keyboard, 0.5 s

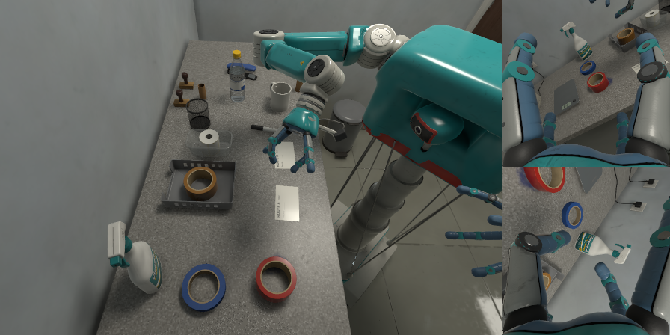R 82 483 371, -41 59 -69, -82 -57 0, 44, tips 0 -33 122, 96 0 109, 0 25 122, -96 0 109. L 405 447 200, -97 18 15, 10 -25 96, 126, tips 0 73 123, 73 0 123, 0 -73 123, -73 0 123. Camera 768, 2 80 60, 100 -2 0

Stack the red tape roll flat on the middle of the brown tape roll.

R> d12 f52 s56 i16 q12 j5 z4 thumb 0 2 -1 index -2 0 0 ring 2 0 0
